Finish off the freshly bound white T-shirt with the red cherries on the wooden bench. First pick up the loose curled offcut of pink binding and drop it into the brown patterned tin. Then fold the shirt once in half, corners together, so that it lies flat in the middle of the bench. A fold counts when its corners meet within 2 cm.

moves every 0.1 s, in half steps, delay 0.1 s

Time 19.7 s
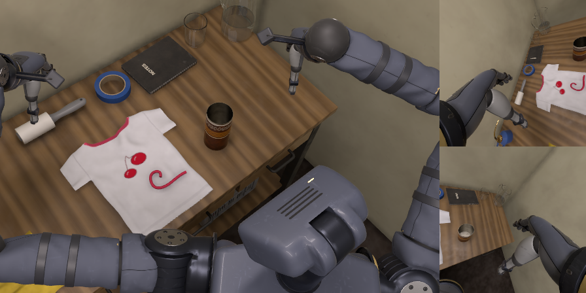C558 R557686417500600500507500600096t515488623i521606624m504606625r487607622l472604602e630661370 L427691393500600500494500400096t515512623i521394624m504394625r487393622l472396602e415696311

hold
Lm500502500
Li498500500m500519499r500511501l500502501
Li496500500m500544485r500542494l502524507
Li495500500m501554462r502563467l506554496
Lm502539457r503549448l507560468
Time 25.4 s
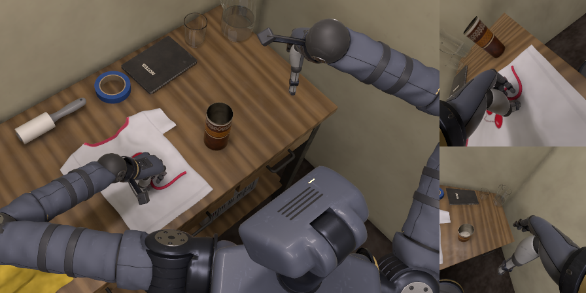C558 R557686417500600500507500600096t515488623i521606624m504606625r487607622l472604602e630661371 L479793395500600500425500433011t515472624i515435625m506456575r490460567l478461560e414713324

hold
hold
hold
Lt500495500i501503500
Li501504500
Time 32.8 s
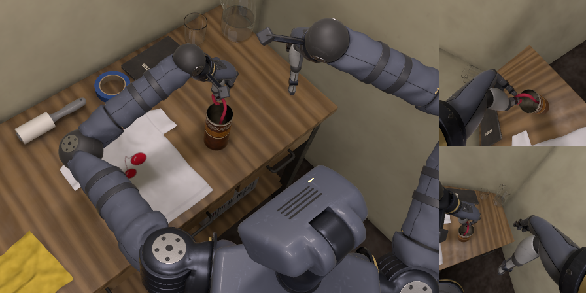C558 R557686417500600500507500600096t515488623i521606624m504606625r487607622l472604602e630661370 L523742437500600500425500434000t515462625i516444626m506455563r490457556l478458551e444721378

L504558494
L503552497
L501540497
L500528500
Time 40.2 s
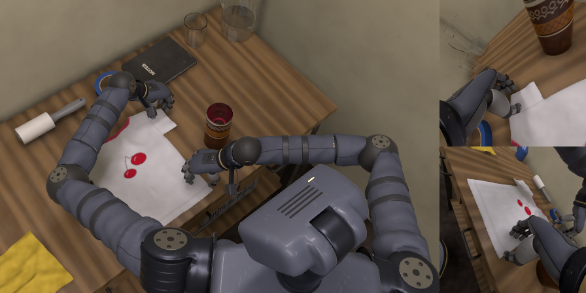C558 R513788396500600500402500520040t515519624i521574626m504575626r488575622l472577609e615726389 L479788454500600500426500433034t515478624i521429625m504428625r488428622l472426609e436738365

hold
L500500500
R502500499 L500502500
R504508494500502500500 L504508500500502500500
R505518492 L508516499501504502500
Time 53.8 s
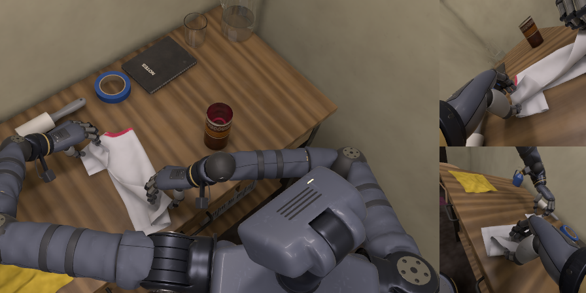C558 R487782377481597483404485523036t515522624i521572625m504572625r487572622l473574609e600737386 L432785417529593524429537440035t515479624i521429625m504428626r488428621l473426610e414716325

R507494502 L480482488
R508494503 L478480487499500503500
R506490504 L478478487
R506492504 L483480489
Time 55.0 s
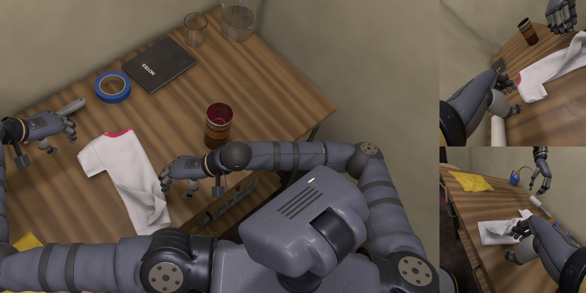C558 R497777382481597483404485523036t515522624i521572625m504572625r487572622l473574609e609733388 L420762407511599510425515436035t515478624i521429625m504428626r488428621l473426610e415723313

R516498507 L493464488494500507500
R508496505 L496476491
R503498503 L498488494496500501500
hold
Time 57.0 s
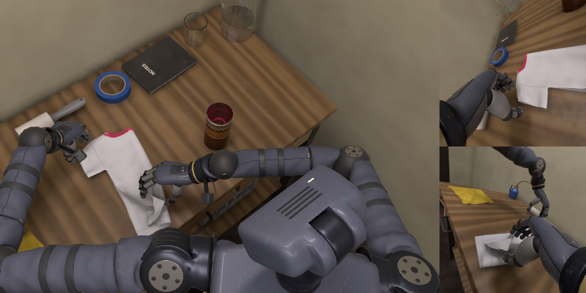C558 R482781379467592481406470519050t515515624i521579625m504579625r487580622l472582609e602736386 L426783413500600501469500405052t515486624i521420625m504419626r488419621l473417610e415724312

R472492483516494479500e447478497 L503544503500496500500
R480492486509496486500e457488495 L501534504
R488496492505498492500e476502494 L501520502
R494498496503498497500e489512494 L502508499
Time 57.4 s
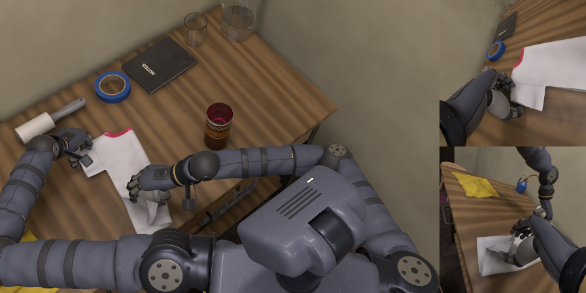C558 R477779376481598489402482513050t515515624i521579625m504579625r487580622l472582609e591733386 L427792414500600500472500404052t515486624i521420625m504419626r488419621l473417610e414721316

L502502499
hold
hold
hold
Rt500503500i500499500m500498500r500498500l500498500 Lt500498500i500502500m500502499r500501500
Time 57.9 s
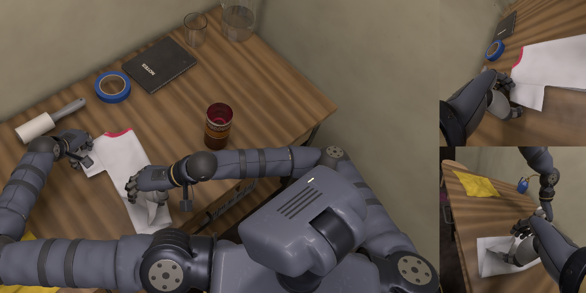C558 R477779375482598490402483512050t515515624i521579625m504579625r487580622l472582609e589734385 L427793414500600500471500404052t515486624i521420625m504419626r488419621l473417610e414721316

Rt500507500i500495500m500495500r500495500l500495500 Lt500495500i500505500m500506499r500505500l500503500
Rt500506500m500495500r500495500l500495500 Lt500495500m500505500
Rt500505500i500495500m500495500r500495500l500495500 Lt500495500i500505500m500505500r500505500l500503500
Rt500504500i500496500m500495500r500495500l500495500 Lt500496500i500505500m500505500r500505500l500503500
Rt500504500i500496500m500495500r500495500l500495500 Lt500497500i500505500m500505500r500505500l500503500
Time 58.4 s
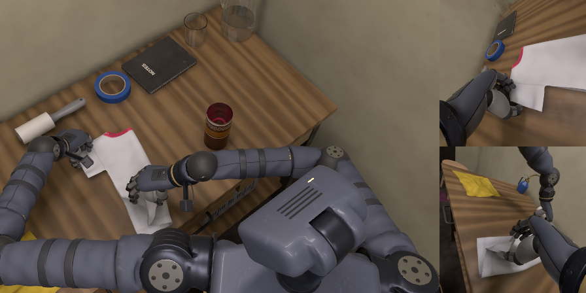C558 R477779375482598490402483512038t515521625i521574625m504574625r487575622l472576609e589734385 L427793414500600500471500404041t515481624i521425625m504425625r488424621l473420610e414721316

Rt500504500i500496500m500495500r500495500l500495500 Lt500497500i500505500m500505500r500505500l500503500
Rt500504500i500496500m500495500r500495500l500495500 Lt500497500i500505500m500505500r500504500l500503500
Rt500505500i500496500m500495500r500495500l500495500 Lt500496500i500505500m500505500r500504500l500504500
Rt500505500i500496500m500495500r500495500l500495500 Lt500496500i500506500m500505500r500504500
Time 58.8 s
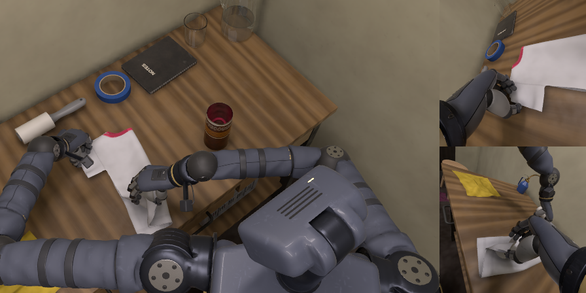C558 R477779375482598490402483512027t515526625i521569625m504567626r487568622l472569609e589734385 L427793414500600500471500404031t515478624i521432626m504432625r488431621l472424610e414721316

Rt500505500i500496500m500495500r500495500l500495500 Lt500496500i500506500m500505500r500504500l500504500
Rt500505500i500496500m500494500r500495500l500495500 Lt500496500i500506500m500505500r500504500l500504500
Rt500505500i500496500m500494500r500494500l500495500 Lt500496500i500506500m500505500r500504500l500504500
Rt500505500i500496500m500494500r500494500l500495500 Lt500496500i500506500m500505500r500504500l500505500
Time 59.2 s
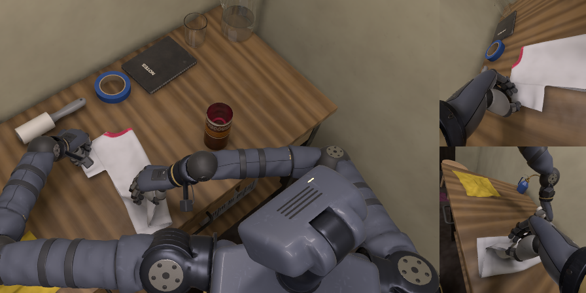C558 R477779375482598490402483512015t515532625i521564625m504560626r487562622l472563609e589734385 L427793414500600500471500404019t515473624i521439626m504438625r488436621l472429610e414721316

Rt500505500i500495500m500494500r500494500l500495500 Lt500496500i500506500m500505500r500504500l500505500
Rt500505500i500495500m500494500r500494500l501495500 Lt500496500i500506500m500505500r500504500l500506500
Rt499505500i500495500m500494500r500494500l501495500 Lt500496500i500507499m500505500r500504500l500506500
Rt499506500i500495500m500494499r500494500l500495500 Lt499495500i500507499m500505500r500505500l500506500
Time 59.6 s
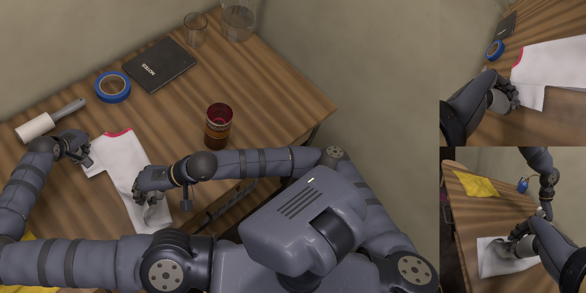C558 R477779375482598490402483512003t516538625i521558625m504553626r487554622l472556609e589734385 L427793414500600500471500404008t516468624i521446626m504445625r488441621l472435610e414721316

Rt500507499i500495500m500495499r500495500l500495500 Lt499495500m500505500r500505500l500506500
Ri500494500l500496500 Lt500495500m500505500r500505500l500506500
Rt500503498i500492498 Lt500495500m500504500r500505500l501506500
Rt500505498m500497498 Lt500494500r500505500l501506499
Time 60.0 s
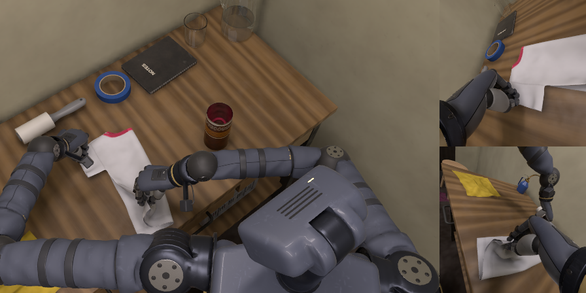C558 R477779375482598490402483512000t515538626i521555627m504550627r487548622l472550609e589734385 L427793414500600500471500404000t515463625i521453625m504451626r488447622l472443610e414721316

Rt500513496i499494498m500495498 Lt500493500r500505500l500506499
Rt501521494i499492497m501493497 Lt501491499r500503500
Rt502524491i499489495m501492496 Li499502499l500502500
Lt501489496i499506498m500503498
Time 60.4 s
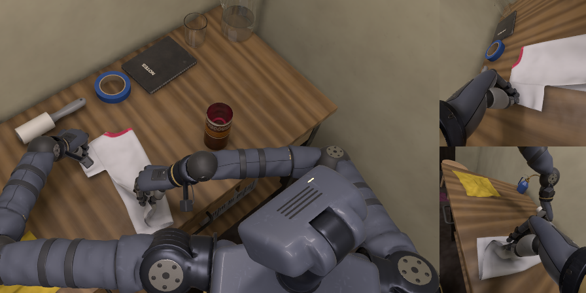C558 R477779375482598490402483512000t515538626i521553626m503550627r487547622l472549609e589734385 L427793414500600500471500404000t514461626i522452625m504452626r487453622l472451609e414721316

Lt502483493i498509496m500505497
Lt503479491i498511495m501506496
Lm501505497
Li500512495
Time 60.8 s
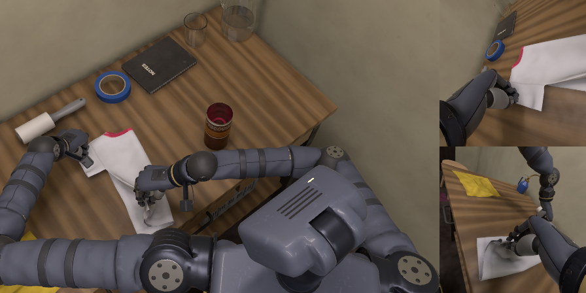C558 R477779375482598490402483512000t516540625i522554626m503548626r487547622l472549609e589734385 L427793414500600500471500404000t514458625i520451625m504453625r487453622l472451609e414721316

hold
hold
Lt503482493
hold
hold
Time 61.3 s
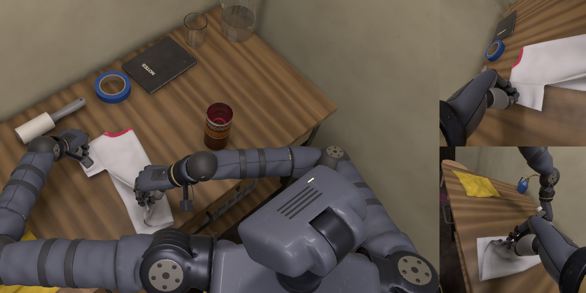C558 R477779375482598490402483512000t516541625i522554626m503548626r487547622l472549609e589734385 L427793414500600500471500404000t514457624i522451625m504453625r487453622l472451609e414721316

Rt501521492
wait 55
L502502499
hold
L500500504
L499500509
L500500511
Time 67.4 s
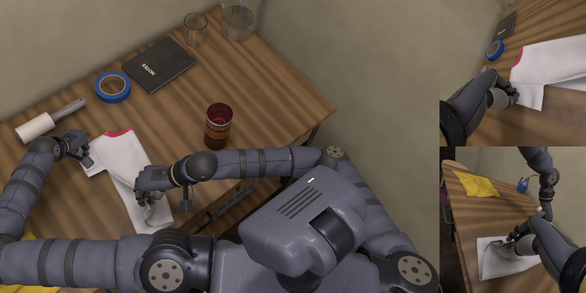C558 R477779375482598490402483512000t516541625i522554626m503548626r487547622l472549609e589734385 L427793414500600500471500404000t514457624i522451625m504453625r487453622l472451609e414720317

L500500511
L500500511
L501500508
L501500504
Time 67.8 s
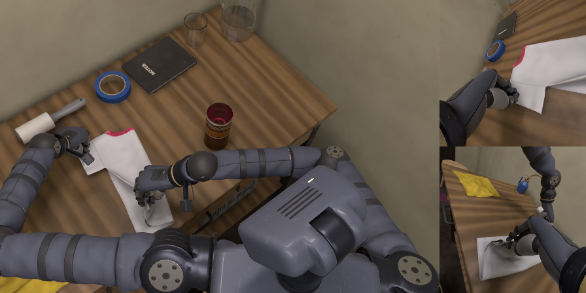C558 R477779375482598490402483512000t516541625i522554626m503548626r487547622l472549609e589734385 L427793417500600500471500404000t514457624i522451625m504453625r487453622l472451609e414717320

L501500502
hold
hold
hold
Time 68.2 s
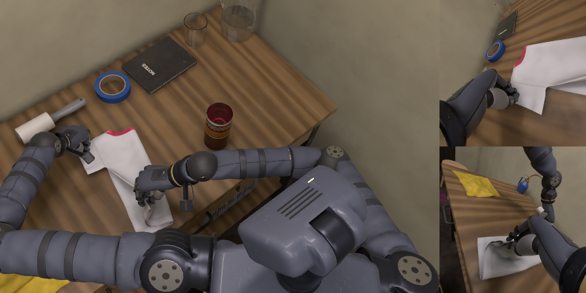C558 R477779375482598490402483512000t516541625i523554626m503548626r487547622l472549609e589734385 L427793417500600500471500404000t514457624i522451625m504453625r487453622l472451609e414716321

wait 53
R505502485504500500500
R507506469509500501500
R505514462513500501500
R499518464515500501500e495534487
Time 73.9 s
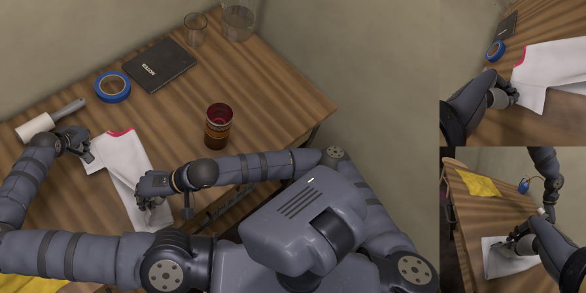C558 R478780372481598494402482511000t516541625i523554626m503548626r487547622l472549609e590735385 L427793417500600500471500404000t514457624i522451625m504453625r487453622l472451609e414716321

R496522467516500502500e492552479
R493524471514502503500e492546479
R491524476511502502500e490542478
R490522480509500501500e491544476
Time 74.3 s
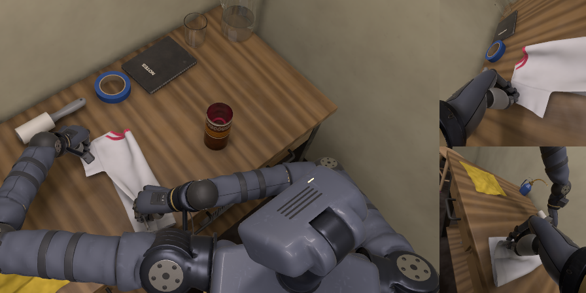C558 R476785365479598505403479510000t516541625i523554626m503548626r487547622l472549609e588743381 L427793417500600500471500404000t514457624i522451625m504453625r487453622l472451609e414717321

R496514489e494530483
R499506496e497512493
hold
hold
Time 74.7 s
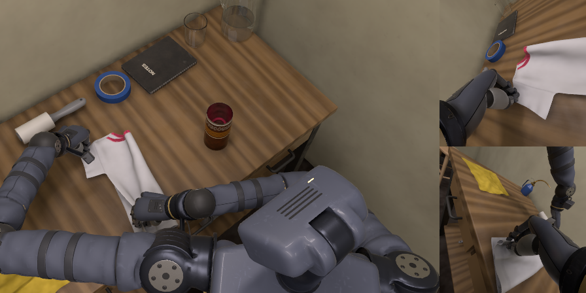C558 R475788363479598508403479509000t516541625i523554626m503548626r487547622l472549609e587749378 L427793417500600500471500404000t514457624i522451625m504453625r487453622l472451609e414717321

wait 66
R498500505 L500500504
R496500512 L498500507
R495500515 L497500510
R493500516 L497500510
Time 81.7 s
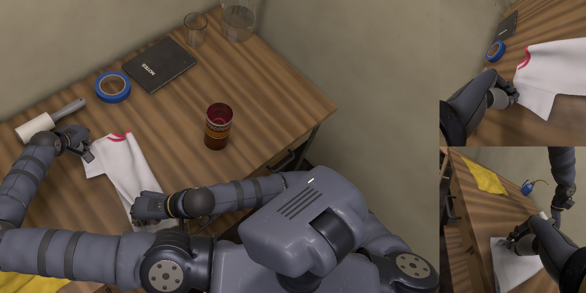C558 R475788365479598508403479509000t516541625i523554626m503548626r487547622l472549609e587749378 L427793418500600500471500404000t514457624i522451625m504453625r487453622l472451609e414716322

R495500515 L499498509
R496500512 L498500507
R497500510
hold
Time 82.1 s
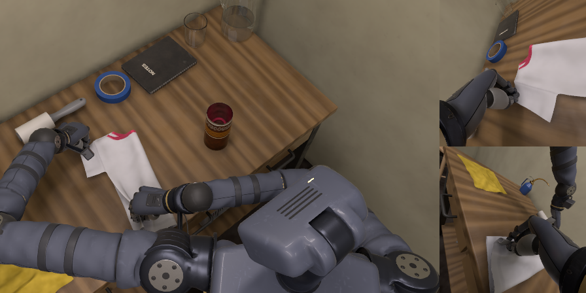C558 R474788368480598508403479509000t516541625i523554626m503548626r487547622l472549609e586748378 L426793420500600500471500404000t514457624i522451625m504453625r487453622l472451609e414713325

hold
hold
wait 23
L500496500
L500486500500498500500
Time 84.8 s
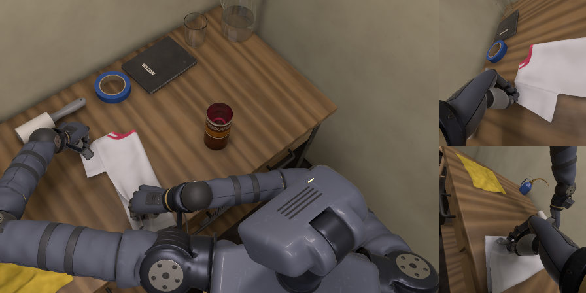C558 R473788368479598508403479509000t516541625i523554626m503548626r487547622l472549609e586747378 L426793420500600500471500404000t514457624i522451625m504452625r487453622l472451609e414713325

L500474496500496500500t503483493
L499470492500494500500t502493497i499502499m500497500r499492501l498493502
L497472486500492500500t501514500i500485502m499483501r499478502l497481502
L496476484500492500500t501527500i500475501m499469502r499471501l499474501
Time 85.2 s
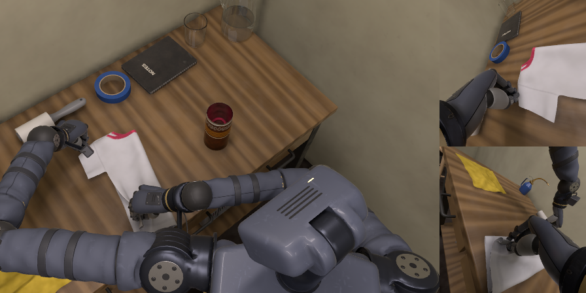C558 R473788368479598508403479509000t516541625i523554626m503548626r487547622l472549609e586747378 L426789419500600500474500403000t514457624i522450625m504451626r487451622l472449610e414717321

L496480484t501528501i501477500m500478500r501481499l502476499
L498488490498498501500t500517500i499483498m501486498r501491498
L500494496i499492499r501494499l502493498
hold
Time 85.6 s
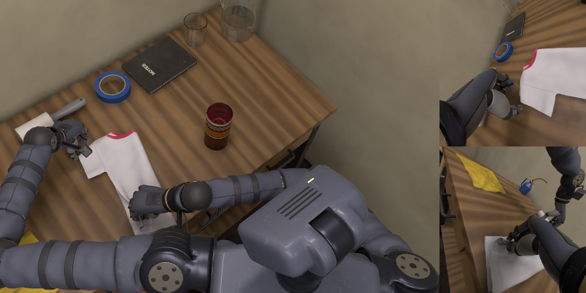C558 R473788368479598508403479509000t516541625i523554626m503548626r487547622l472549609e586747378 L425785416500600500478500402044t515484625i522425626m504424626r487425622l472420610e415722315

hold
hold
hold
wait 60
L499502498500492500500t500496500i500503500m500503500r500504500l500505500
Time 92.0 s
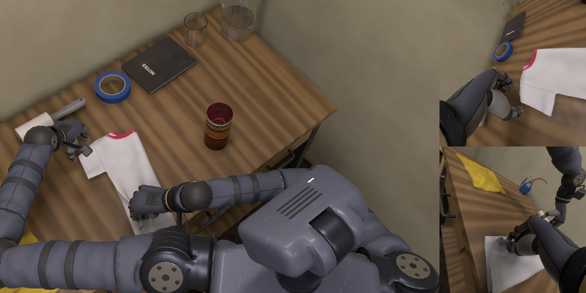C558 R473788368479598508403479509000t516541625i523554626m503548626r487547622l472549609e586747378 L425784416500600500478500402050t515486624i521421625m504421625r488420622l472418609e415722315

L501504497500482500500t500494500i500505500m500504500r500505500l500506500
L501506497502476499500i500505500m500504500r500505500l500506500
L501506497502472499500t500496500i500505500m500504500r500505500l500504500
L501506497500468500500t500499500i500501500m500500501
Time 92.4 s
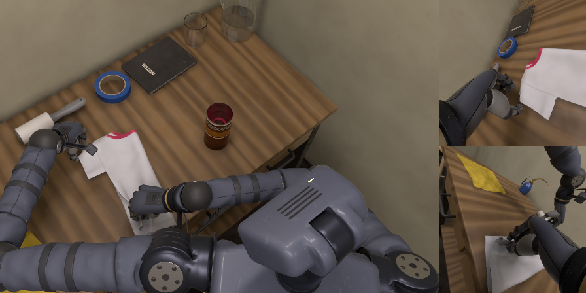C558 R473788368479598508403479509000t516541625i523554626m503548626r487547622l472549609e586747378 L425785416500600500492500400040t515480624i521426625m504425625r488425622l472424609e415724314

L501506497498466501500t501493499i500504499m500501500
L501506497500466500500t500498500i500502500
L501504497501468502500t500493498i500505499m500503499
L501504497500468500500t500499500i500500501m500501500
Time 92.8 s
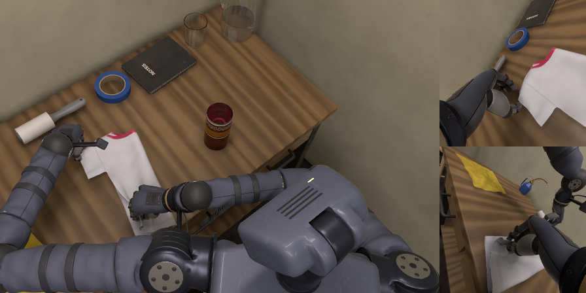C558 R473788368479598508403479509000t516541625i523554626m503548626r487547622l472549609e586747378 L425787415500600500517500401033t515476624i521430625m504427625r488428622l472426609e415724313

L502504499500466500500t500502500i500498500m500501500
L502504499500466500500t500504501
L501506497500466500500i500499500
L501506497500468500500
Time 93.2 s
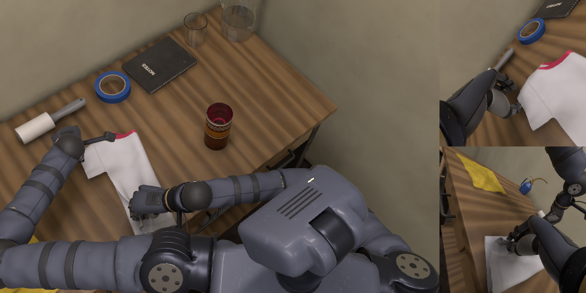C558 R473788368479598508403479509000t516541625i523554626m503548626r487547622l472549609e586747378 L425788415500600500541500409033t515477624i521429625m504428625r488428622l472426609e415723315

L501504497500472500500
L501504497500476500500
L501506497500480500500
L501506497500486500500
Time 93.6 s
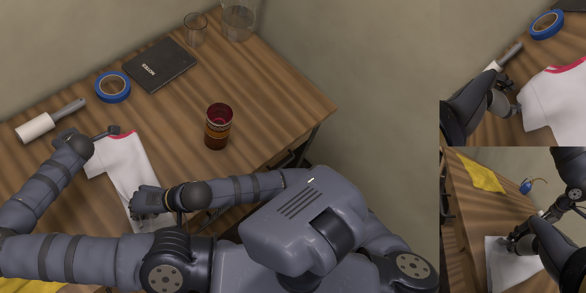C558 R473788368479598508403479509000t516541625i523554626m503548626r487547622l472549609e586747378 L425789414500600500559500419034t515478624i521429625m504428625r488428622l472426609e414719319

L501504497500490500500
L501504497
hold
hold
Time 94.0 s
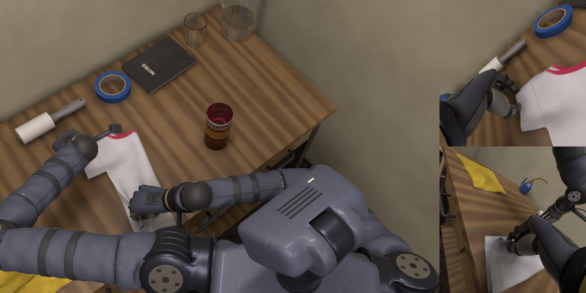C558 R473788368479598508403479509000t516541625i523554626m503548626r487547622l472549609e586747378 L426790414500600500564500423034t515478624i521429625m504428625r488428622l472426609e414716322

hold
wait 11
L500508500
L502516499
L502518499
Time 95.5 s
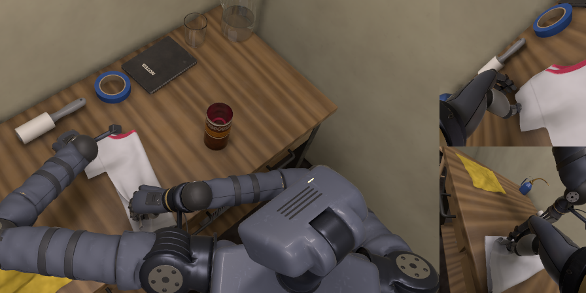C558 R473788368479598508403479509000t516541625i523554626m503548626r487547622l472549609e586747378 L426791414500600500564500423034t515478624i521429625m504428625r488428622l472426609e414716323

L501518502
L500516500
L499514498
hold
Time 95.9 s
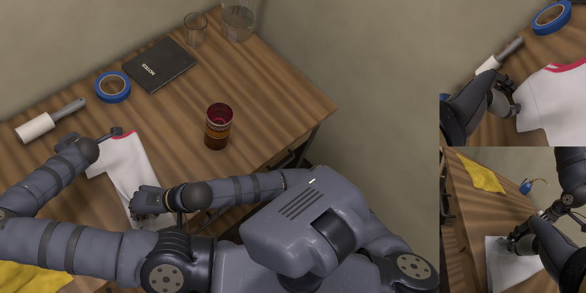C558 R474788368479597508403479509000t516541625i523554626m503548626r487547622l472549609e586747378 L426793414500600501564500423034t514478624i521429625m504428625r488428622l472426609e414711326

Lt502498501i500504500m500503501r500504500l500504500
L499512496t502496501i500505500m500504501r500505500l500506500
Li500505500m500505500r500505500
L497510497501498502500t502495500i500505500m500506500r500505500l500505500
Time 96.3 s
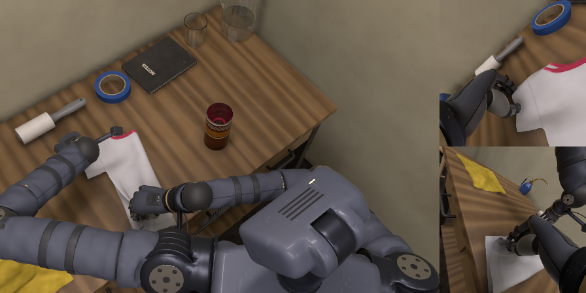C558 R474788368479597508403479509000t516541625i523554626m503548626r487547622l472549609e586748378 L426793414500600500564500423030t513477625i521433625m504431626r488432622l472431609e415711327

Lt502494500i500505500m500506500r500505500l500505500
Lt502493500i500506500m500506500r500506500l500505500
L497510497t502498500i500506500m500506500r500506500l500505500
L497508497i500506500m500506500r500506500l500504500
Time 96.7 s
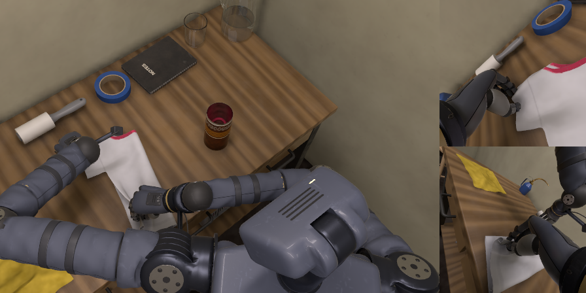C558 R474788368479597508403479509000t516541625i523554626m503548626r487547622l472549609e586748378 L426793414500600500564500423021t514475625i521439626m504439626r488439622l472437609e415711327

Li500506500m500506500r500506500l500505500
Li500506500m500506500r500506500l500505500
Li500506499m500506499r500506500l501505500
Li500507499m500506500r500506500l501505500
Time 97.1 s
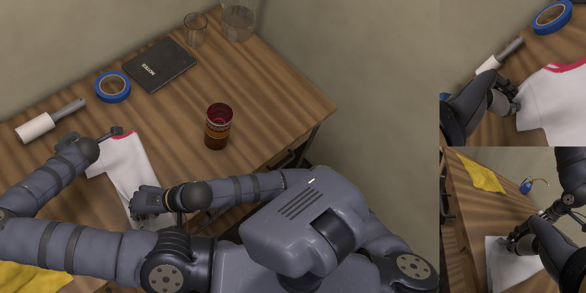C558 R473788368479598508403479509000t516541625i523554626m503548626r487547622l472549609e586748378 L426793414500600500564500423014t514475625i521447626m504446626r488447622l472443609e414712326

Li500506499m500506500r500505499l500505500
Lt501492499i500501500m500501500l500506500
Lt502485497i499504498m500502498
L497510499t502478494i499507497m500503497r500501500
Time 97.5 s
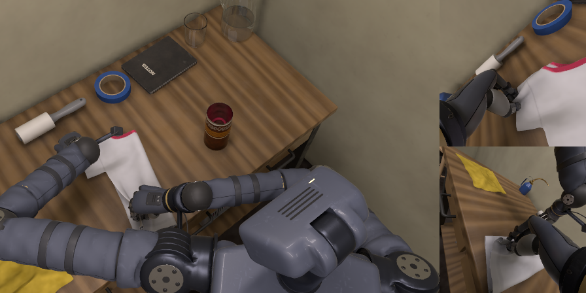C558 R473788368479597508403479509000t516541625i523554626m503548626r487547622l472549609e586747378 L426793414500600500564500423006t514473625i521453625m504452625r487452621l472450609e414712326

L497508499t502480494i499507497m500504498
hold
Lm500503499
Lt502481495m501504499
hold
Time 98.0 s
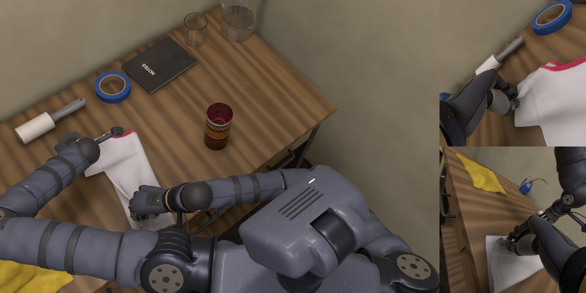C558 R473788368479597508403479509000t516541625i523554626m503548626r487547622l472549609e586747378 L426793414500600501564501423000t515468624i520454624m504453624r487453621l472451609e414711326

hold
Lt502481494i500508496m500505497
Li500509496
hold
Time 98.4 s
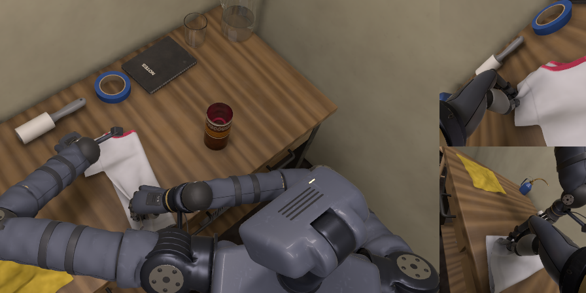C558 R473788368479597508403479509000t516541625i523554626m503548626r487547622l472549609e586747378 L426793414500600501564501423000t515467624i521453625m504453625r487453621l472451609e414711326

hold
Li497509496m500504498
Lt502483494
hold
hold
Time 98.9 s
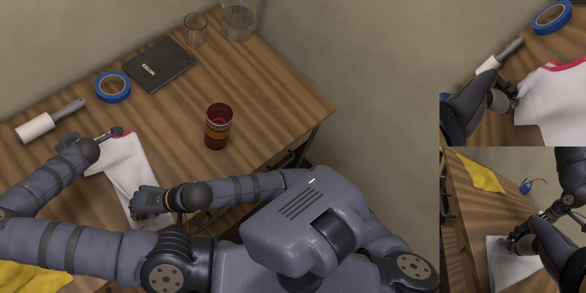C558 R473788368479597508403479509000t516541625i523554626m503548626r487547622l472549609e586747378 L426793414500600501564501423000t514465624i522452625m504458623r487453621l472451609e414711326

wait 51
R503492501 L504492500
R507482502 L514476503
R512478504 L524462508
R519478505 L532456511
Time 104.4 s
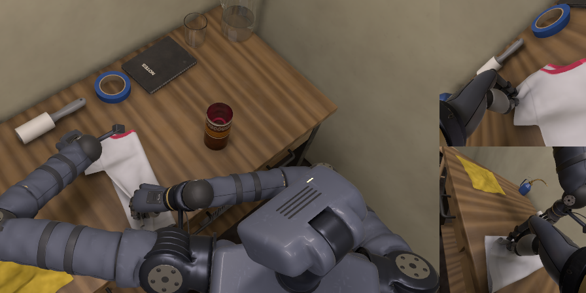C558 R474786368479598508403479509000t516541625i523554626m503548626r487547622l472549609e586747379 L428790415500600500564500423000t514464624i522452625m504458623r487453621l472451609e414712326

R521478505 L535456514
R520480507 L536460516
R521482509 L538464520
R521484509 L539468519
